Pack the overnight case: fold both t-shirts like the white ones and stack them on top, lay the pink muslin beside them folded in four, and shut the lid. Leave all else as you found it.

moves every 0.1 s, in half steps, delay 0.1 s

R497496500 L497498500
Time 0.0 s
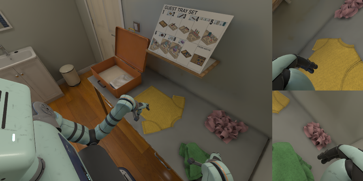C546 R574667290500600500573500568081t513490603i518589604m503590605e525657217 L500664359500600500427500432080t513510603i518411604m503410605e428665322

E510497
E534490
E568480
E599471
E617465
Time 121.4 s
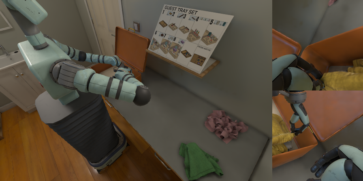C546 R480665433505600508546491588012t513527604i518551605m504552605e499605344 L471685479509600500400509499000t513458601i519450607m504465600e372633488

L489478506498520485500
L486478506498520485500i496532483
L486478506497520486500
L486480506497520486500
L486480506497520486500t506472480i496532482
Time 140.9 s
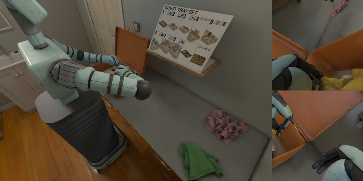C546 R486663438509599511560486579030t512518604i517560605m503560605e501602350 L471683480519598499402519501000t512455600i519451607m504467599e367632491

L514516485500478511500t507474481
L514516485502480510500
L511512488502484507500
L507506493500488506500
L501502496
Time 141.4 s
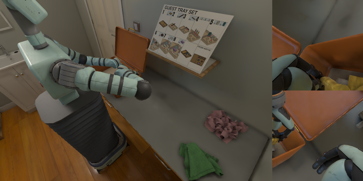C546 R486663438509599511560486579030t512518604i517560605m503560605e501602350 L475688476509600501402510484000t511455600i519451607m504467599e374637481

L499498499500498500500
hold
hold
L499498499
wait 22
L500500497500498500500
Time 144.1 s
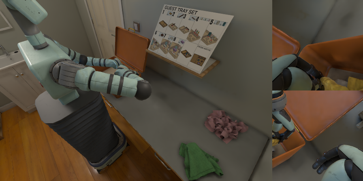C546 R486663438509599511560486579030t512518604i517560605m503560605e501602350 L475688476509600501402509482000t511454600i519452607m504468598e375638480

L503504494501494499500
L504506493501494499500
L504506493501494499500
L504504493500494497500
L503504494500494497500
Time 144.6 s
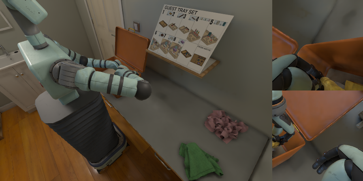C546 R486663438509599511560486579030t512518604i517560605m503560605e501602350 L476690475509600502403510477000t511454600i519452607m504468598e377639477

L501502496
hold
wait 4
L496498502
hold
hold
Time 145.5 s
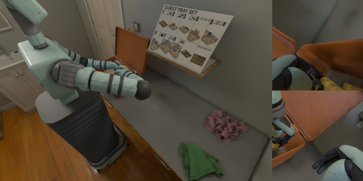C546 R486663438509599511560486579030t512518604i517560605m503560605e501602350 L477691474510599502404511475000t511454600i519452607m504468598e377640476

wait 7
Lt506477484i496530484m500500501
Lt504489494i497520491m500495504
Lt502506502i498507497m499488506
Lt502514504i499502498m499487505
Lt502516505i499502498m499487506
Lt503519506i498503498m499486507
Lt501521505i498502498m499486506
L497496500t500516502m500491502
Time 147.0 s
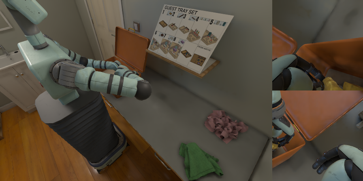C546 R486663438509599511560486579030t512518604i517560605m503560605e501602350 L477691474510599502404511475001t514468604i518452605m503456604e377640476

Lt500511500i500498500
Lt500506500
Lt500505500i500496501m500497501
Lt499503500
L499496501t499504499i500495500m500495500
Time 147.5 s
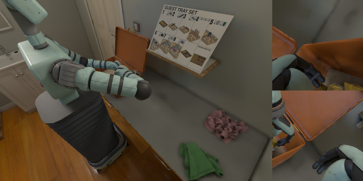C546 R486663438509599511560486579030t512518604i517560605m503560605e501602350 L477691474510599502404511475018t514480605i517449605m503449605e377640476

hold
L497494500t499504499i500495500m500495500
L499494499
L500492500t500504500i500495500m500495500
L500490503
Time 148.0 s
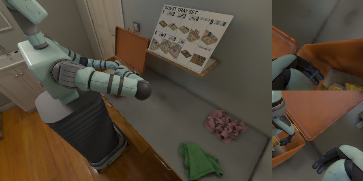C546 R486663438509599511560486579030t512518604i517560605m503560605e501602350 L477691475510599502404511475028t513484604i517443605m503443605e377640476

L496476504t500500501
L493450505t500497500
L485436508e488490525
L472436512501496499500t500497500e478494526
L459440514
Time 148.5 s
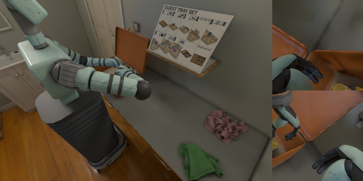C546 R486663438509599511560486579030t512518604i517560605m503560605e501602350 L475680476511599503404511475031t513483604i518440605m503440605e373638481

L445446518500496497500
L434452521500496497500
L427458523501496499500
L424464523501496499500
L427472523500494500500
